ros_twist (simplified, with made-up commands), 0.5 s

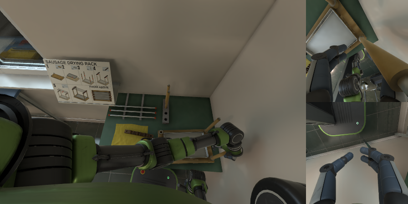R 105 -221 750, 7 0 -100, 100 0 7, 16, tips 0 -18 145, 12 16 146, -12 16 146. L 315 -342 1014, 3 4 -100, -53 -85 -5, 49, tips 0 34 146, 12 -32 147, -12 -32 147. Base. Camera 97 11 1825, 49 10 -86, 20 -98 0

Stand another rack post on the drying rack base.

right_twist: {linear: {x: 0.000, y: 0.000, z: 0.000}, angular: {x: 0.00, y: 0.00, z: 0.00}}
right_gripper: {position: 0.016}
right_thumb: {thumb_x: 0.000, thumb_y: 0.000, thumb_z: 0.000}
right_index: {index_x: 0.000, index_y: 0.000, index_z: 0.000}
right_middle: {middle_x: 0.000, middle_y: 0.000, middle_z: 0.000}
left_twist: {linear: {x: 0.159, y: 0.121, z: -0.007}, angular: {x: -0.28, y: -0.29, z: 0.00}}
left_gripper: {position: 0.010}
left_thumb: {thumb_x: 0.000, thumb_y: -0.044, thumb_z: -0.013}
left_index: {index_x: 0.000, index_y: 0.035, index_z: -0.009}
left_middle: {middle_x: 0.000, middle_y: 0.034, middle_z: -0.007}
cmd_vel: {linear: {x: 0.000, y: 0.000}, angular: {z: 0.000}}
